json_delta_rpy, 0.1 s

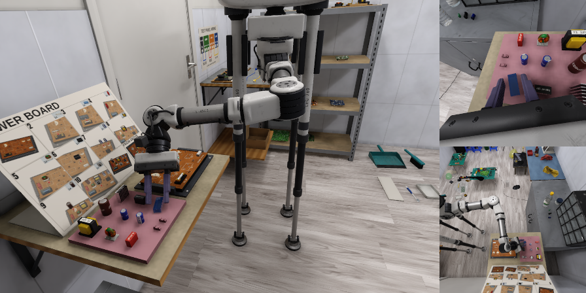R 788 -307 25, 70 13 -71, 18 -98 0, 35. Base. Camera 1258 -48 437, -87 -16 -47, -15 99 -6

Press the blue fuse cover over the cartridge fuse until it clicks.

{"arm": {"position": {"x": 0.0, "y": 0.0, "z": -1.7}}}
